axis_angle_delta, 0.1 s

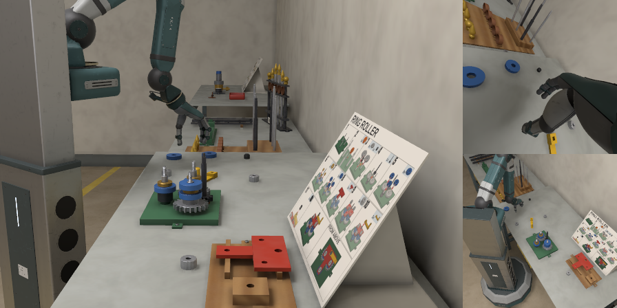R 394 -134 96, -1 -1 -100, 92 -40 -1, 69, tips 15 5 125, 24 88 125, 7 89 125. Base. Camera -822 -1212 437, 78 58 -23, 60 -80 1

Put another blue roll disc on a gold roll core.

position: 1.6 5.6 -1.5; rotation: 0.06 -0.05 1.00 8.5; gripper: 6.9; thumb: 0.0 0.0 0.0; index: 0.0 0.0 0.0; middle: 0.0 0.1 0.0
base: 0.0 0.0 0.0
